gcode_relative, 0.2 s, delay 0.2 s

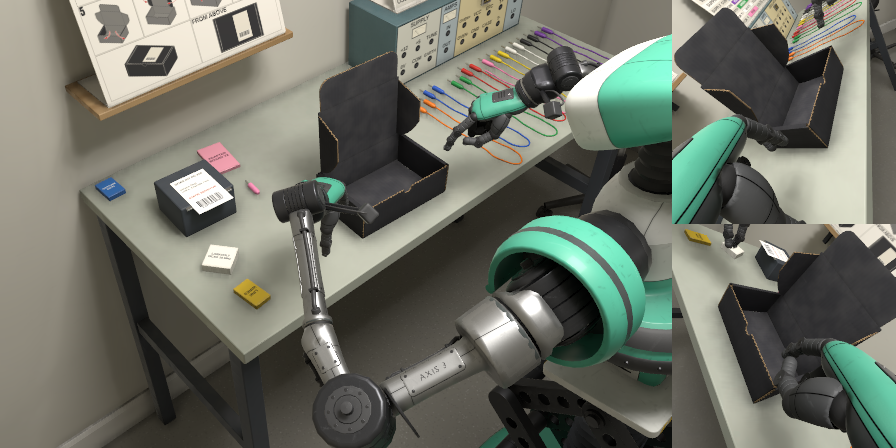R 436 -148 983, 9 7 -99, 78 61 12, 0, tips 33 78 94, 29 109 121, 5 40 64, -10 37 59, -22 37 54. L 484 201 970, 10 -16 -98, -52 83 -19, 90, tips 15 6 124, 24 -98 127, 7 -100 125, -10 -40 66, -22 -39 59. Base. Camera -211 848 1862, 53 -50 -68, -69 -73 0

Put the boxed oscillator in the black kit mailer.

T2 G91 G1 X35.0 Y30.1 Z-11.3 A1.9 B1.5 C0.8 S74.2
T2 M100 (thumb) -0.9 -3.5 0.2
T2 M100 (middle) 0.0 3.0 0.0
